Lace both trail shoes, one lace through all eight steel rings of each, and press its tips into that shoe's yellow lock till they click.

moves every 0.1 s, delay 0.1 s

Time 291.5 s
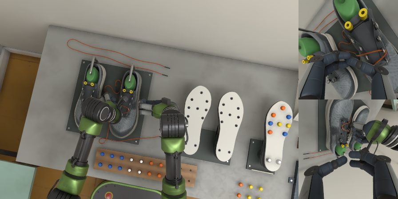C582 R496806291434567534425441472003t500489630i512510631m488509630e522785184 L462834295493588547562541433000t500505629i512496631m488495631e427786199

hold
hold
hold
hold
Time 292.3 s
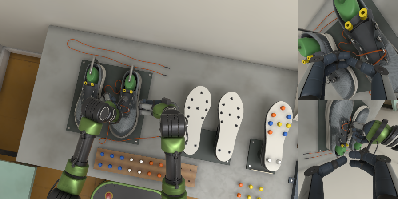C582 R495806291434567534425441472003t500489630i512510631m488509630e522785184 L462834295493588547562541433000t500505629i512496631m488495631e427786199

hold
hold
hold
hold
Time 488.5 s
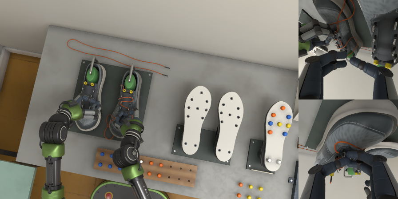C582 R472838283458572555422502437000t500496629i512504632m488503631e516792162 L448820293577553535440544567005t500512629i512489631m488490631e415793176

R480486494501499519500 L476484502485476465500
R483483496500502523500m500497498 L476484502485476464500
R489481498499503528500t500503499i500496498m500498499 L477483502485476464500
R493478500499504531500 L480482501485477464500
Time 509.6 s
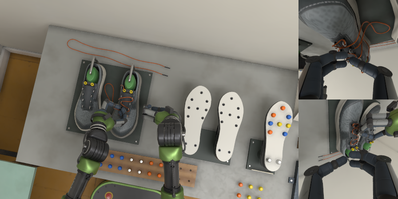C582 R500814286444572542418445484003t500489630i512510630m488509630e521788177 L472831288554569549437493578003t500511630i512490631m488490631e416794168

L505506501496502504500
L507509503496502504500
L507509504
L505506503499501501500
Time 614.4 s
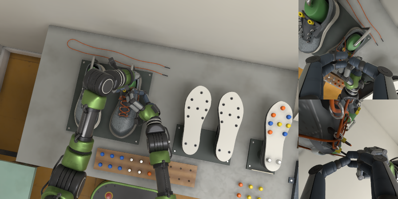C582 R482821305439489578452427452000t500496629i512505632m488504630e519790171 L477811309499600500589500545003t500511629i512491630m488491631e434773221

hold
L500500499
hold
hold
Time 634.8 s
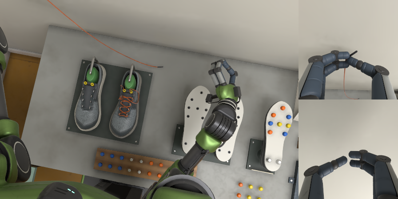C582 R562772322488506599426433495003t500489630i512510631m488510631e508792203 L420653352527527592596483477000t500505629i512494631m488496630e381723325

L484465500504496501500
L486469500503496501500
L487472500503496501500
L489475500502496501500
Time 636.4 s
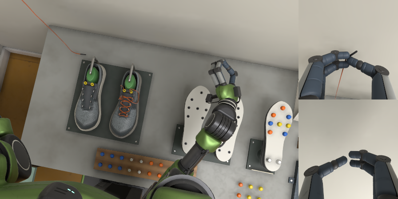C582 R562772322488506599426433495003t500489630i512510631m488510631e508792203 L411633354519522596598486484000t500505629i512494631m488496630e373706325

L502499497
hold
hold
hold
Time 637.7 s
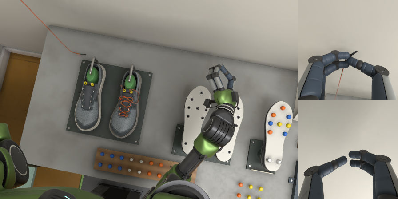C582 R558772313488506599426433495003t500489630i512510631m488510631e502792191 L408634345519522596598487484000t500505629i512494631m488496630e367705313

B440514500
B437515500
B435516500
B436515500
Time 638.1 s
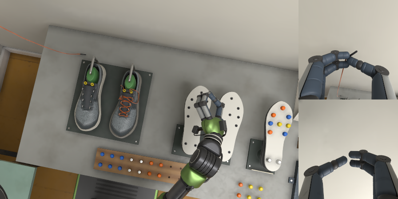C582 R547772288488506599426433495003t500489630i512510631m488510631e491792166 L396633319519522596598486484000t500505629i512494631m488496630e357705289

B438515500
B444513500
B451512500
B460510500
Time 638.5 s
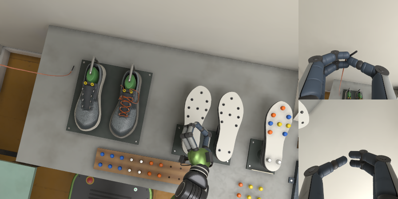C582 R536772264488506599425434495003t500489630i512510631m488510631e481792144 L385633296519522596598486484000t500505629i512494631m488496630e347706266

B470507500
B482504500
hold
hold
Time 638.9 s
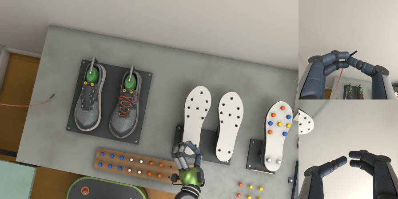C582 R531771254488506599425434495003t500489630i512510631m488510631e477792136 L380633284519521596598486484000t500505629i512494631m488496630e343706258

L503501504
hold
hold
hold
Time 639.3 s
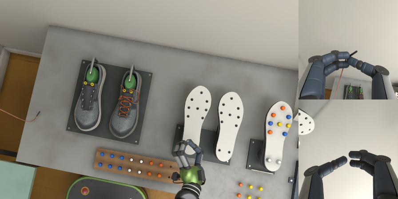C582 R532772256488506599426433495003t500489630i512510631m488510631e477792136 L381634288519522596598486484000t500505629i512494631m488496630e343705258

hold
hold
hold
hold
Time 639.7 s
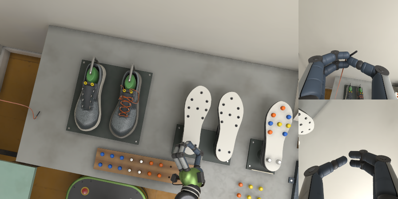C582 R531772255488506599426433495003t500489630i512510631m488510631e477792136 L380633286519522596598486484000t500505629i512494631m488496630e343706258

hold
hold
hold
hold
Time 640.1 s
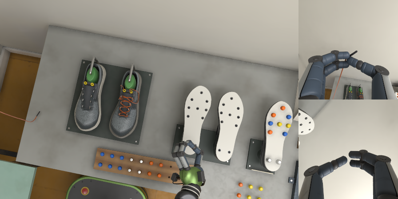C582 R531772255488506599426433495003t500489630i512510631m488510631e477792136 L381633286519522596598486484000t500505629i512494631m488496630e343705258

hold
hold
hold
hold
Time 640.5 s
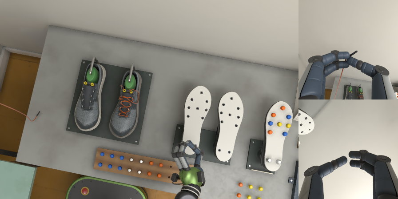C582 R531772255488506599426433495003t500489630i512510631m488510631e477792136 L381633286519522596598486484000t500505629i512494631m488496630e343705258

hold
hold
hold
hold
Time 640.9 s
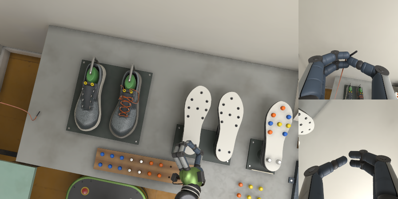C582 R531772255488506599426433495003t500489630i512510631m488510631e477792136 L381633286519522596598486484000t500505629i512494631m488496630e343705258

hold
hold
hold
hold
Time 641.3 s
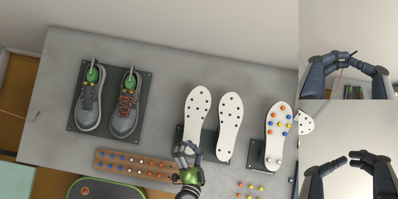C582 R531772255488506599426433495003t500489630i512510631m488510631e477792136 L381633286519522596598486484000t500505629i512494631m488496630e343705258

hold
hold
hold
hold
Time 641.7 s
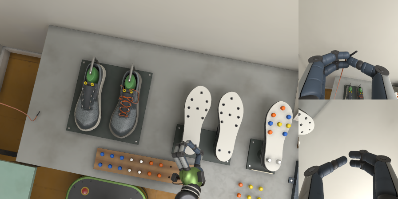C582 R531772255488506599426433495003t500489630i512510631m488510631e477792136 L381633286519522596598486484000t500505629i512494631m488496630e343705258

hold
hold
hold
hold
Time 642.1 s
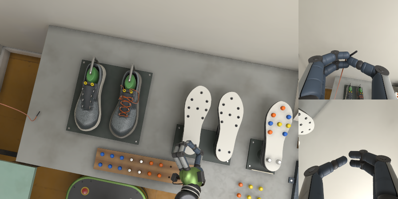C582 R531772255488506599426433495003t500489630i512510631m488510631e477792136 L381633286519522596598486484000t500505629i512494631m488496630e343705258

hold
hold
hold
hold
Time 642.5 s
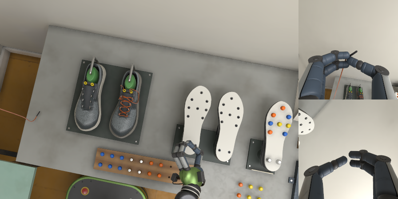C582 R531772255488506599426433495003t500489630i512510631m488510631e477792136 L381633286519522596598486484000t500505629i512494631m488496630e343705258

hold
hold
hold
hold
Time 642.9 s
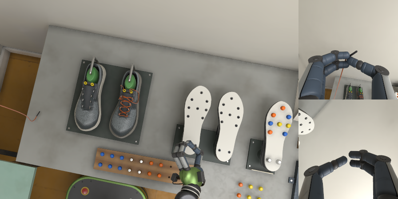C582 R531772255488506599426433495003t500489630i512510631m488510631e477792136 L381633286519522596598486484000t500505629i512494631m488496630e343705258

L499499493501499501500
L498499487502498503500
L496498481503497504500
L495498478503497505500
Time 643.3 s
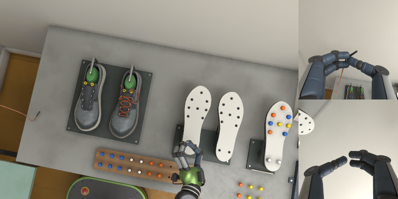C582 R531772255488506599426433495003t500489630i512510631m488510631e477792136 L380633283517521596598489485000t500505629i512494631m488496630e341704258

L493498474503497506500
L492498471504496507500
L492497467505495508500
L491497465505495508500
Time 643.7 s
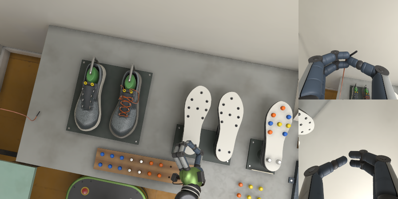C582 R531772255488506599426433495003t500489630i512510631m488510631e477792136 L377633274511517598599497490000t500505629i512494631m488496630e335700255

L491497463505495509500
L491498461505495509500
L493498460506495509500
L496499460505497509500
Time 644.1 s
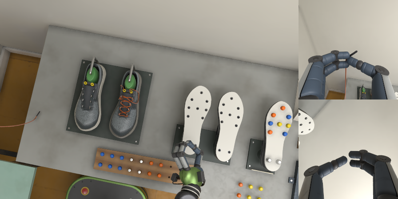C582 R531772255488506599426433495003t500489630i512510631m488510631e477792136 L374632262503512599600508496000t500505629i512494631m488496630e324693247

L504500462504500508500
L512502464502504508500
L521504469499508506500
L527505474497511505500
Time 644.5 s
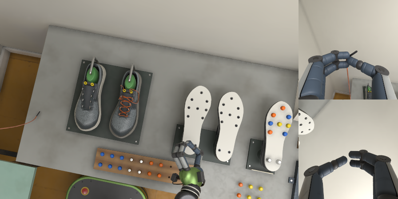C582 R531772255488506599426433495003t500489630i512510631m488510631e477792136 L377632250505509600598518494000t500505629i512494631m488496630e314685237

L531505479496513504500
L533506482496514503500
L533506484496514502500
L531506485496513502500
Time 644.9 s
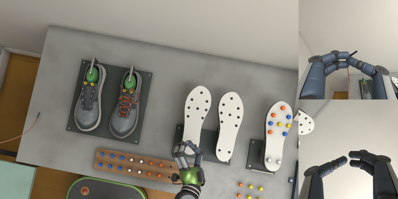C582 R531772255488506599426433495003t500489630i512510631m488510631e477792136 L388635244519514597595521478000t500505629i512494631m488496630e317681239

L529505486496512502500
L526504486497510502500
L524504488497510502500
L521503489497509501500
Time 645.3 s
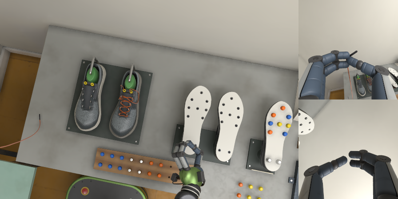C582 R531772255488506599426433495003t500489630i512510631m488510631e477792136 L397637240531518593591522465000t500505629i512494631m488496630e324679245

L519503490497508501500
L516503491498507501500
L514502492498506501500
L512502493499505501500
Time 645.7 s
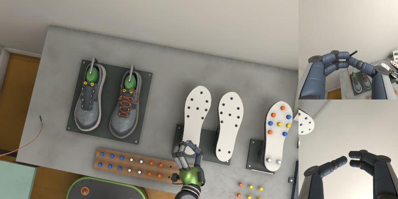C582 R531772255488506599426433495003t500489630i512510631m488510631e477792136 L403638237539522589587522456000t500505629i512494631m488496630e331678249

L509501495
hold
hold
hold
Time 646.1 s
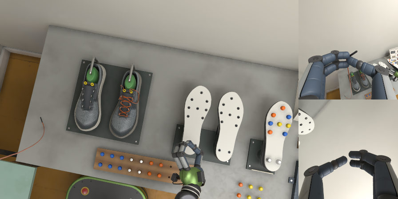C582 R532772255488506599426433495003t500489630i512510631m488510631e477792136 L406638236542522588586522454000t500505629i512494631m488496630e335678252

hold
hold
hold
hold
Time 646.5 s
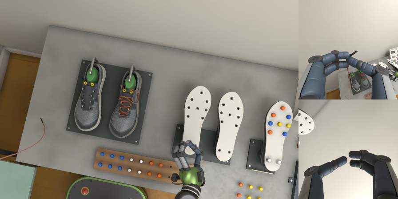C582 R531772255488506599426433495003t500489630i512510631m488510631e477792136 L406638236542522588586522454000t500505629i512494631m488496630e335678252

hold
hold
hold
hold
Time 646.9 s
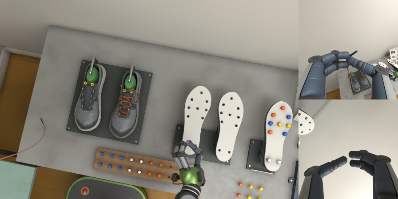C582 R531772255488506599426433495003t500489630i512510631m488510631e477792136 L406638236542522588586522454000t500505629i512494631m488496630e335678252

R498501500500499500500 L502489499497501499500
R495503501499497499500 L504478500494503497500
R493504502499496499500 L507464502490505495500
R493505503498496498500 L510461502487508494500
